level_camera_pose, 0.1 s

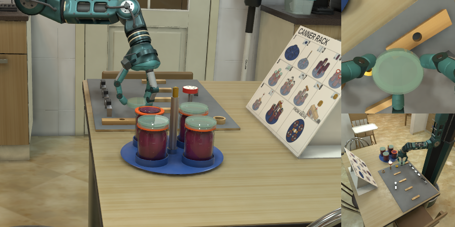R -61 439 1501, -1 100 2, -59 -2 80, 66, tips 0 -41 152, 35 20 152, -36 21 152. Base. Camera 509, 2 30 95, 100 -5 0
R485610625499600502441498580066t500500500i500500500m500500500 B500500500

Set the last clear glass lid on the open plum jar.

R488602611500600501446499584051t500514497i482489495m518489495
